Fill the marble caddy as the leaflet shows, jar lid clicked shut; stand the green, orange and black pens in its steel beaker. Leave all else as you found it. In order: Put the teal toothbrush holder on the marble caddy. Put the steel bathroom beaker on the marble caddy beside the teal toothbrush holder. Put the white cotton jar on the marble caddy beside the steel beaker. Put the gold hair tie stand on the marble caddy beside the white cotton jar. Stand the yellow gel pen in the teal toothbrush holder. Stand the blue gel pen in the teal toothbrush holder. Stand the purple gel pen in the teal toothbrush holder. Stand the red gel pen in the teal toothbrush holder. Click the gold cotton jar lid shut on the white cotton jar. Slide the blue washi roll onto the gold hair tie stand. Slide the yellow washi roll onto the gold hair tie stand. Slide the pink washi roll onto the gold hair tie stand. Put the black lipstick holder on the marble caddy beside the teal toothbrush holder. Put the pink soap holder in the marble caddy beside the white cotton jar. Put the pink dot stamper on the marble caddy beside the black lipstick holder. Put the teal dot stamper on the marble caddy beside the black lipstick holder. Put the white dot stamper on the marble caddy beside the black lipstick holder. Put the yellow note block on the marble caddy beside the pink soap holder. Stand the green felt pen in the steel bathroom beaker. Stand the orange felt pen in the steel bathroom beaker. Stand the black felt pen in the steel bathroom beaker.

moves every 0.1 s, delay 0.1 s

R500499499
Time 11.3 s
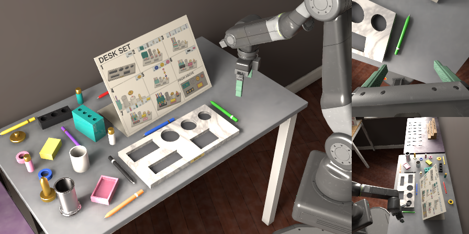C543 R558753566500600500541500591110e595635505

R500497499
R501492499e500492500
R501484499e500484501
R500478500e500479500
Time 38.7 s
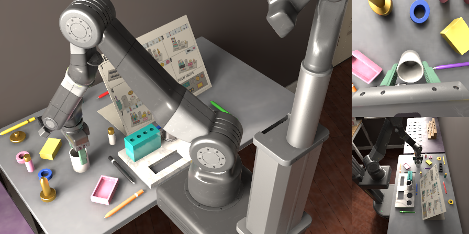C543 R418772500500600500442500581055e450631474

R501500500500500500490
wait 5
R501494500
R503487501
R511479506
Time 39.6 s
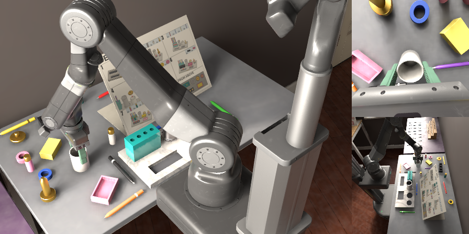C543 R418770500500600500442500581055e452629473

R522474513
R531468520500499500500
R537465525
R541466528500499499500
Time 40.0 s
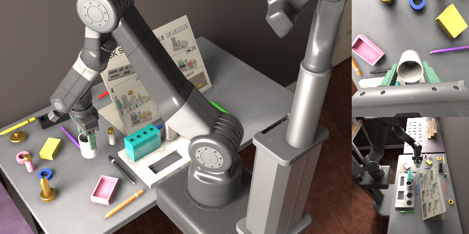C543 R430757508500600500441500581055e465619476

R543469530500498499500
R545474534
R545479537501499500500
R546485539501499500500
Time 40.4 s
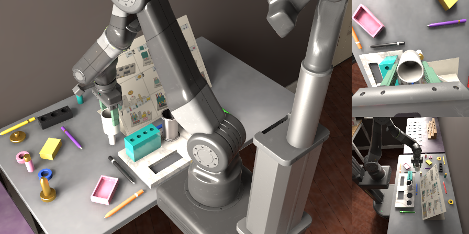C543 R449746523500600500440500580055e482611481

R546490540501499500500
R546494541502498500500
R546498541502498501500
R547503539503499501500
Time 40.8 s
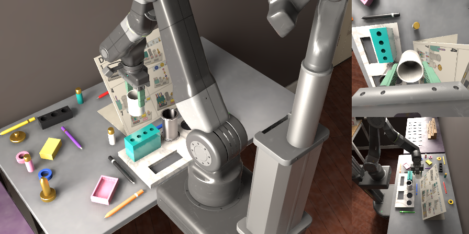C543 R469743540498600501438498578055e492610489

R549508536503499501500
R551515527
R552522516
R550528501500500499500
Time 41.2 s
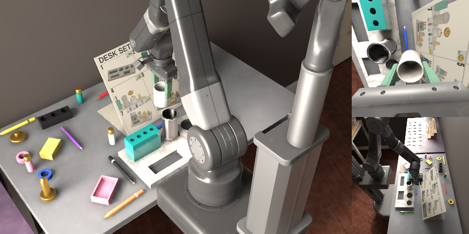C543 R491750552497600503437496578055e499613500

R544531489499500498500
R534529484498501498500
R524525483498501498500
R516517486
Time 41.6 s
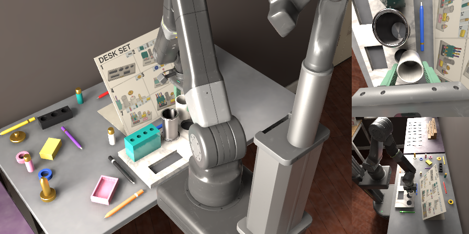C543 R506762547499600501438499578055e502618510

R509510490499500499500
R504504495
hold
hold
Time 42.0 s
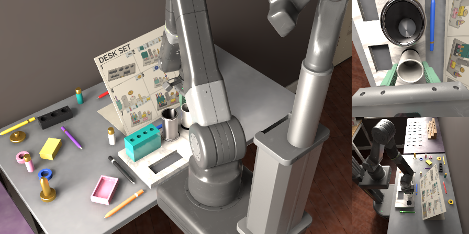C543 R508765545500600500438500578055e502620512

hold
hold
R500499498
R499499498
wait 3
R501500499
R501500499500500501500
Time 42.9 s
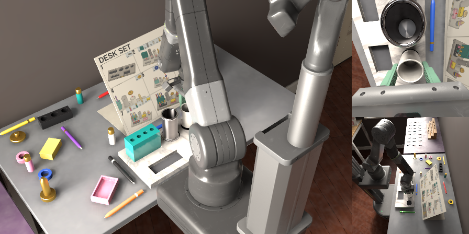C543 R508765544500600500438500578055e502620512

R501501499
R501503499
R500505499
R500505499
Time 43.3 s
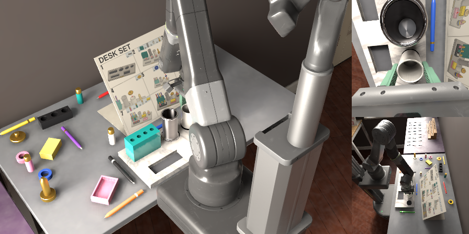C543 R508767544499600500438500578055e502621514

R500505499
R500504499
R500504499
R500504499500500500510
